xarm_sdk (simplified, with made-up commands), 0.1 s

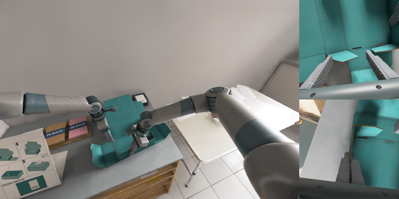R 504 1 37, -9 41 -91, 97 23 0, 3. L 631 115 84, 2 -10 -99, -98 -22 0, 90. Base. Camera 141 -21 719, 76 -19 -63, -25 -97 0
right.set_servo_cartesian([503.8, 1.3, 36.9, 179.7, -25.1, 103.2])
right.set_gripper_position(17)
left.set_servo_cartesian([631.0, 114.8, 84.0, -180.0, -5.8, -77.2])
left.set_gripper_position(601)
base.move(0.0, 0.0, 0.0)

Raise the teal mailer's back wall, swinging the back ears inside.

right.set_servo_cartesian([503.7, 1.2, 36.0, 180.0, -24.8, 103.1])
right.set_gripper_position(8)
left.set_servo_cartesian([601.9, 106.3, 91.1, -180.3, -5.8, -77.2])
left.set_gripper_position(600)
base.move(-0.1, 0.0, 0.0)
